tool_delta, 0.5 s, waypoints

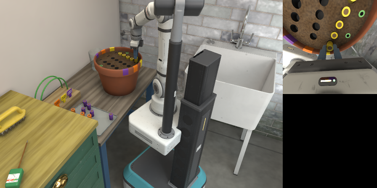R -27 787 1441, -1 100 1, 23 0 97, 22. Base. Camera 1046, 1 61 79, 100 -1 0

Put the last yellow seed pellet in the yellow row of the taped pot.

R500500534500500500492 B500500501
